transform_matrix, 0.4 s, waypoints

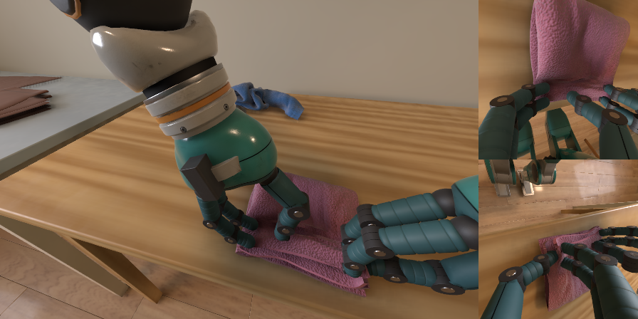R 289 -86 41, 5 50 -86, 6 86 50, 1, tips 0 -8 144, 12 11 146, -12 9 146. L 299 18 38, -1 -40 -92, 0 -92 40, 23, tips 0 21 146, 12 -20 146, -12 -20 147. Base. Head 14 39. Camera 191 21 230, 75 19 -63, 25 -97 0
right matrix: -0.997 0.060 0.046 0.289 0.075 0.863 0.500 -0.086 -0.010 0.502 -0.865 0.041; gripper: 0.001; thumb: 0.000 -0.008 0.144; index: 0.012 0.011 0.146; middle: -0.012 0.009 0.146
left matrix: 1.000 -0.001 -0.012 0.299 -0.006 -0.916 -0.402 0.018 -0.011 0.402 -0.916 0.038; gripper: 0.023; thumb: 0.000 0.021 0.146; index: 0.012 -0.020 0.146; middle: -0.012 -0.020 0.147
base: 0.000 0.000 0.000
head: 0.249 0.681

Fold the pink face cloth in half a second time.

right matrix: -0.997 0.060 0.046 0.289 0.075 0.863 0.499 -0.086 -0.010 0.501 -0.865 0.042; gripper: 0.000; thumb: 0.000 -0.002 0.141; index: 0.012 0.003 0.143; middle: -0.012 0.003 0.143
left matrix: 1.000 -0.001 -0.012 0.298 -0.005 -0.955 -0.295 0.028 -0.011 0.295 -0.955 0.046; gripper: 0.031; thumb: 0.000 0.023 0.146; index: 0.012 -0.024 0.147; middle: -0.012 -0.024 0.147
head: 0.248 0.680
